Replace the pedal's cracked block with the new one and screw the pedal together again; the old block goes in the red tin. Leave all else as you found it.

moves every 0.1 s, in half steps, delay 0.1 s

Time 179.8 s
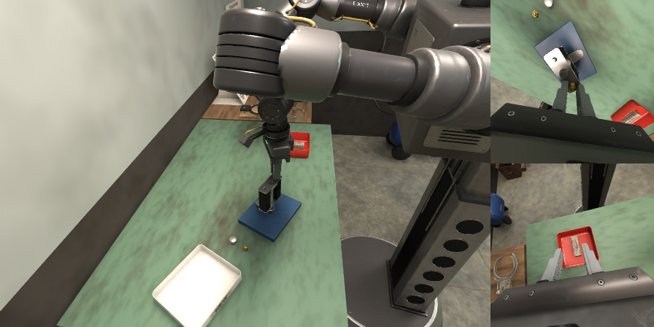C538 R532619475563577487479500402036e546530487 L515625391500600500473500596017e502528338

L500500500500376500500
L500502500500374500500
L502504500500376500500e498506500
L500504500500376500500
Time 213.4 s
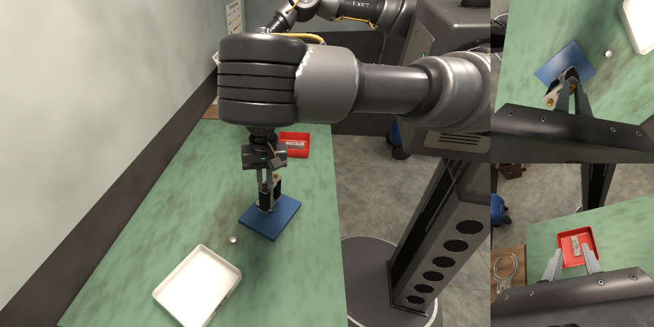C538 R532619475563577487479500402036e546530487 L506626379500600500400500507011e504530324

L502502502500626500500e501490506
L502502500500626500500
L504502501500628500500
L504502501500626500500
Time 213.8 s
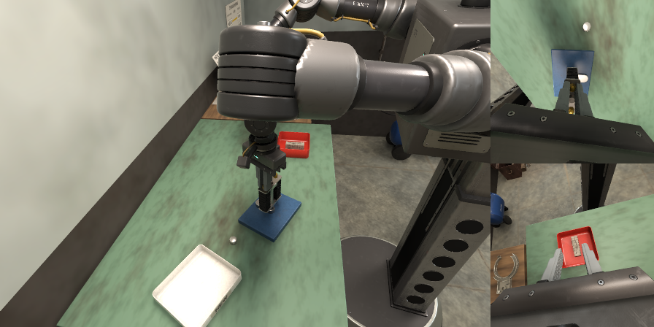C538 R532619475563577487479500402036e546530486 L506626379500600500442500581011e504529325

L504502501500626500500e501492504
L504502501500624500500
L504502501500626500500
L504502501500626500500
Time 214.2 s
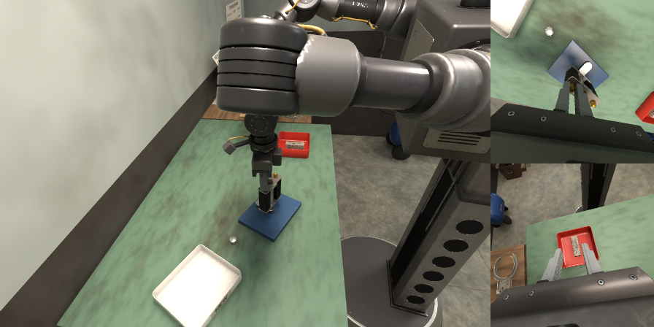C538 R532619475563577487479500402036e546530487 L506626379500600500525500597011e504528325

L504502501500626500500e501490506
L502502500500626500500
L502502500498626500500
L502502500498624500500
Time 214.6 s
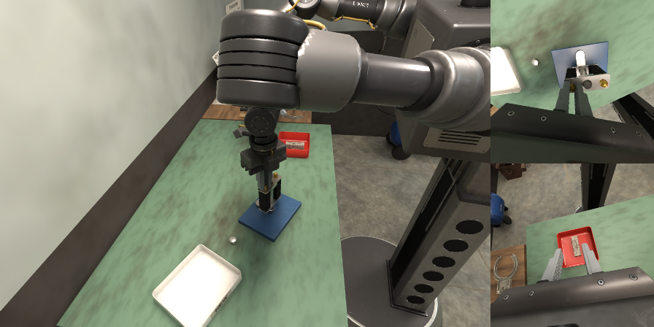C538 R532619475563577487479500402036e546530487 L506626379500600501590500543011e504526326

L502502498500624500500e503490509
L502502498500626500500
L502502500500624500500
L502502500500626500500
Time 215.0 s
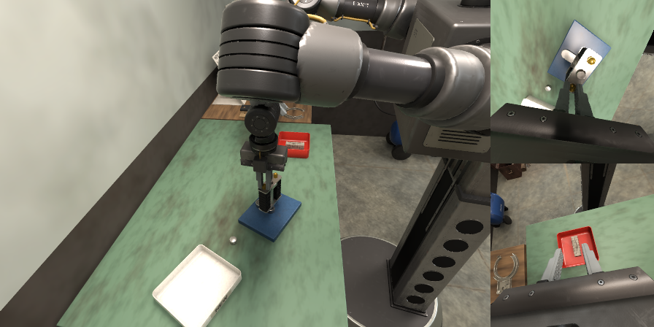C538 R532619475563577487479500402036e546530486 L507626379500600500591500458011e505524327

L502502500500624500500e501492506
L502502500500624500500
L502502500498608500500
L502502500498564500500
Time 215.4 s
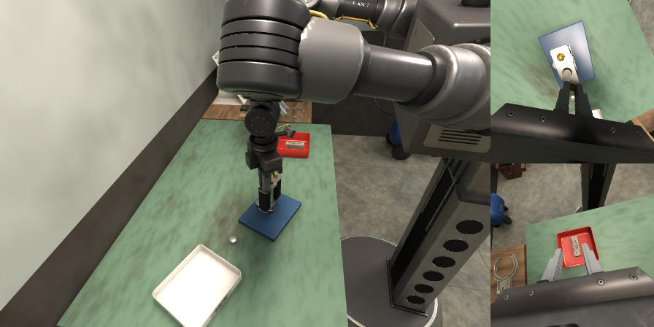C538 R532619475563577487479500402036e546529487 L507626379500600501527501404011e505523327

hold
hold
hold
L500500500500500500500
hold
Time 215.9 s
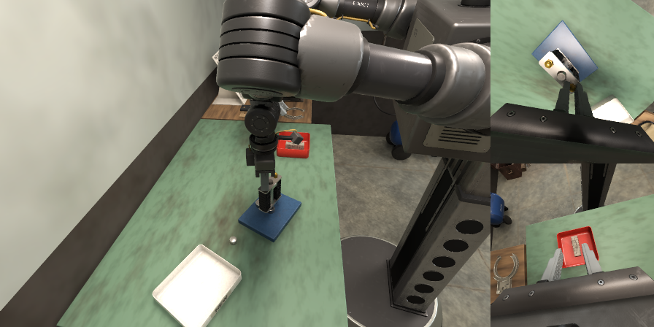C538 R532619475563577487479500402036e546530487 L507626379500600500499500400011e505523328

hold
hold
L500500500500500500510
L500500500500500500506
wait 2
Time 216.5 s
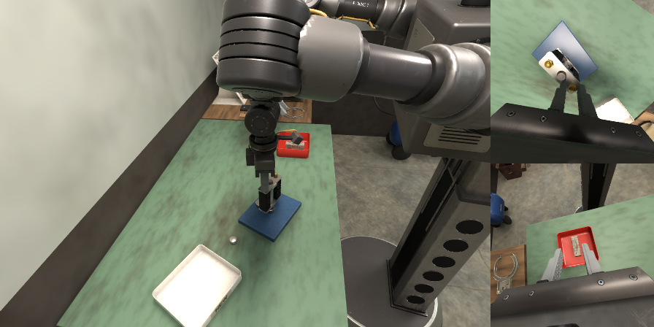C538 R532619475563577487479500402036e546529487 L507626379500600500498500400021e505523328

L502498500500488500500
L502498500500446500500
L500496500500402500500
L500496500500380500500e499504494
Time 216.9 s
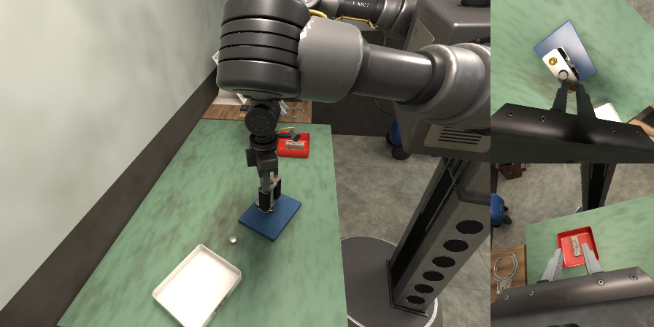C538 R532619475563577487479500402036e546529487 L507626379500600500523500403017e505523328

L500496500502378500500
L500498500500376500500
L500500500500374500500e499506496
L502500502500374500500
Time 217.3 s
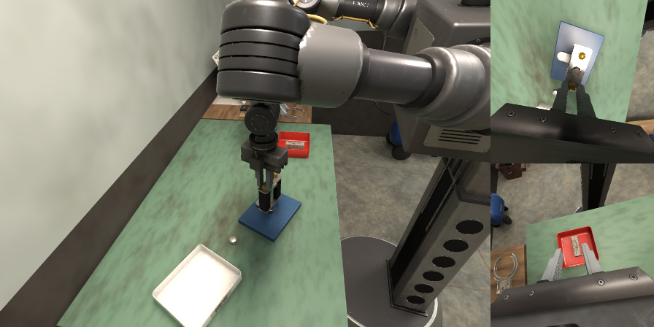C538 R532619475563577487479500402036e546529487 L507625379500600500589500454017e505525326

L502500500500376500500
L500500500500376500500e499506496
L500500500500376500500
L500500500500376500500
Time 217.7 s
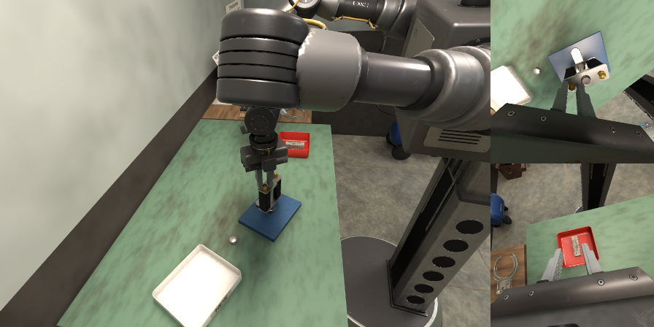C538 R532619475563577487479500402036e546529487 L507625379500600500592500539017e504526326

L500500500500376500500e499506496
L500500500500376500500
L500500500500376500500
L502500500500374500500e499508496
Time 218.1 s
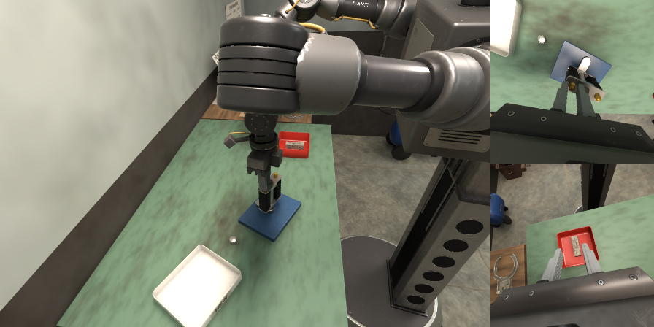C538 R532619475563577487479500402036e546529487 L507625379500600500530500595017e504528325

L500500500500376500500
L500498500500376500500
L500500500500376500500e500504500
L502500500498374500500
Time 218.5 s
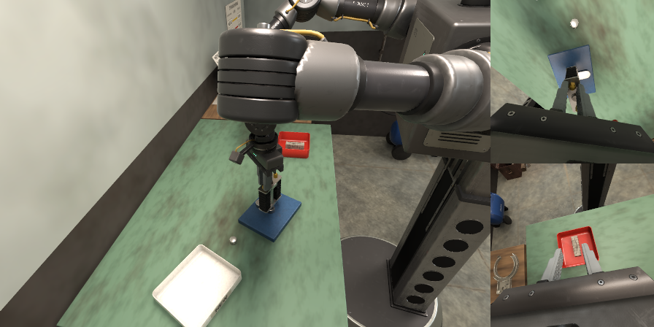C538 R532619475563577487479500402036e546529487 L507625379500600501446499584017e504530324

L500500500500376500500
L500502500500374500500
L500504500500376500500e498506498
L500504500500376498500
